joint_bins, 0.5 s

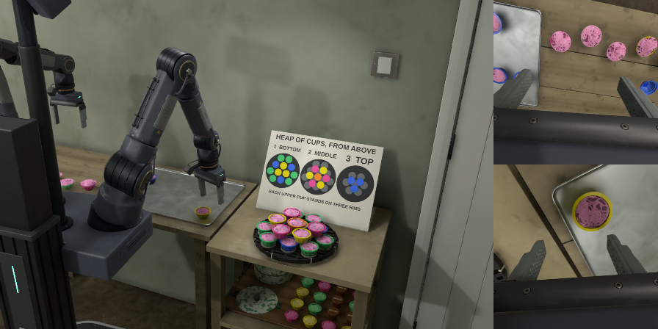R joints -1 23 -28 123 -19 23 16, 362 -343 841, 9 -4 -100, 40 92 0, 78. L joints -4 10 0 102 -21 70 12, 410 252 1031, 0 0 -100, 0 100 0, 110. Torso joints 495. Base. Camera -1058 -902 1644, 87 27 -41, 30 -95 2

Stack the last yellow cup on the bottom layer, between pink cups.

114 143 124 136 127 112 147 181 128 128 128 128 128 128 128 255 128 128 128 128
